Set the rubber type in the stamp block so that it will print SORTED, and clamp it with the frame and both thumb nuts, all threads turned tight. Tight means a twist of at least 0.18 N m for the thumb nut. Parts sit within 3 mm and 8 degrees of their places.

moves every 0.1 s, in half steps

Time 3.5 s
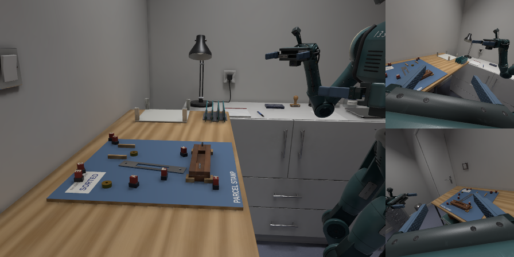C517 R580512511430507429429505570110e651570576 L585528419447507584585509552110e677563389

hold
B500501498
B502505492
B504510483
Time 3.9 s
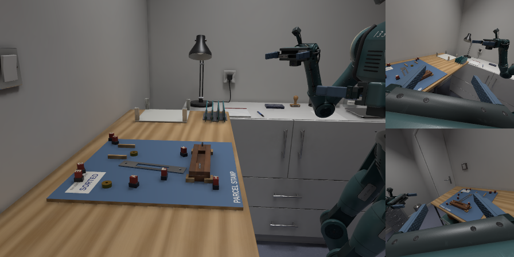C517 R580512511430507429429505571110e652570576 L584528420448507585585509552110e675563389

B505514475
B506518467
B508522460
B510526453
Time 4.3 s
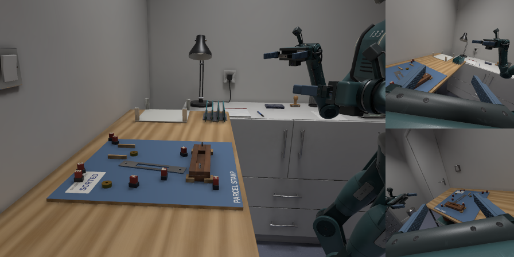C517 R577512515422507438438505578110e656570571 L571528423458507590591509541110e661563383

B512529448
B513531444
B513533441
B514535437
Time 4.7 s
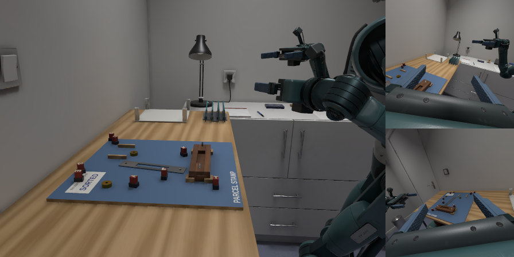C517 R574512520413507451451505587110e661570562 L554528430472507596596509527110e634563376

B514535435
B514535436
B514535435
B514535437
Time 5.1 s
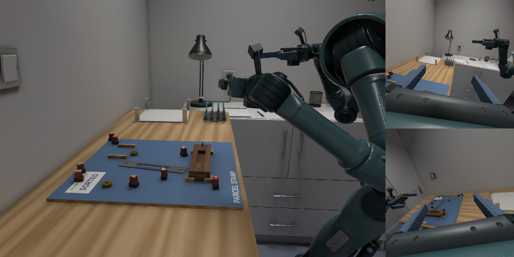C517 R572512527404507471472505596110e666570551 L532528444495507600600509505110e601563374

B513533441
B513531444
B511527449
B510525454
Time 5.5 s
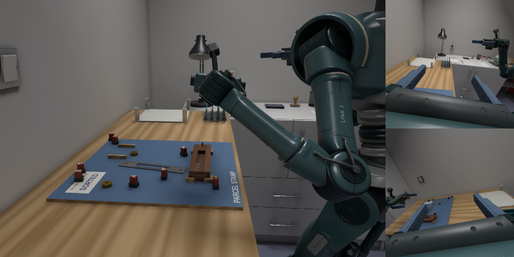C517 R571512533401507486486505599110e668570540 L519528457510507599599509490110e574563377

B508522461
B506518468
B505514475
B504509483
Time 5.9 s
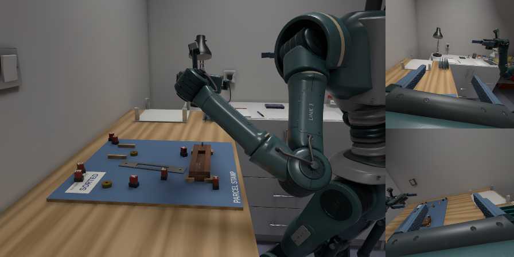C517 R571512536400507497497505600110e668570534 L511528467521507598597509479110e557563381

B502504492
hold
hold
hold
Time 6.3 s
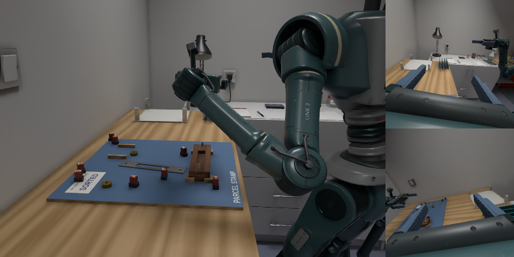C517 R571512537400507498498505600110e668570533 L511528468521507597597509478110e555563382

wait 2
L501500503
L504500508499502497500
L507500513499506496500e489504509
L509500519500508494500e483508515
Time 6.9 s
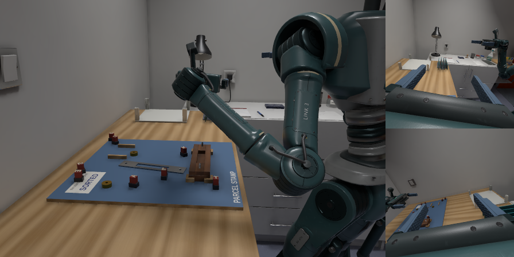C517 R571512537400507498498505600110e668570533 L512528469523507597597507476110e554563383

L513500525499510491500e478510516
L518498531497512489500e473510519
L520498536496514486500e469508524
L525498541492516485500e464508528
